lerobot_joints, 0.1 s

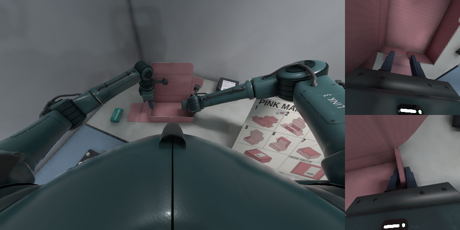R joints 81 22 -123 93 34 -59 103, 533 -109 27, 60 -6 -80, -2 -100 6, 19. L joints 57 22 -65 79 57 -92 -40, 514 114 75, 3 -1 -100, -100 -2 -3, 41. Torso joints 452. Base. Head 0 56. Camera 98 0 568, 56 0 -83, 0 -100 0
{"right_j1.pos": 80.8, "right_j2.pos": 21.6, "right_j3.pos": -122.8, "right_j4.pos": 92.7, "right_j5.pos": 33.6, "right_j6.pos": -58.9, "right_j7.pos": 102.7, "right_grip.pos": 17, "left_j1.pos": 56.5, "left_j2.pos": 22.5, "left_j3.pos": -64.8, "left_j4.pos": 79.3, "left_j5.pos": 56.9, "left_j6.pos": -92.4, "left_j7.pos": -40.2, "left_grip.pos": 38, "t1.pos": 452.0, "forward.pos": 0.0, "left.pos": 0.0, "turn_left.pos": 0.0, "pan.pos": 0.0, "tilt.pos": 56.0}

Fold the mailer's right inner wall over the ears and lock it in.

{"right_j1.pos": 80.8, "right_j2.pos": 22.9, "right_j3.pos": -122.8, "right_j4.pos": 93.7, "right_j5.pos": 31.0, "right_j6.pos": -58.7, "right_j7.pos": 103.5, "right_grip.pos": 0, "left_j1.pos": 55.7, "left_j2.pos": 21.8, "left_j3.pos": -65.4, "left_j4.pos": 76.9, "left_j5.pos": 57.6, "left_j6.pos": -92.0, "left_j7.pos": -41.3, "left_grip.pos": 37, "t1.pos": 451.4, "forward.pos": 0.0, "left.pos": -0.2, "turn_left.pos": 0.0, "pan.pos": 0.0, "tilt.pos": 55.9}
